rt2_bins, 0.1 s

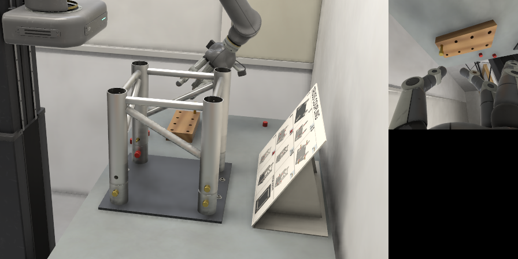R 417 392 164, -54 10 -84, -32 -94 9, 30, tips 0 -28 176, 30 118 163, 0 26 178, -30 124 158. Base. Camera 629 -1359 775, -12 91 -41, 99 15 4

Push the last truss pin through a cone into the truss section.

0 124 136 117 130 127 131 205 128 128 128 128 128 128 128 128 128 128 128 128 128 128 128
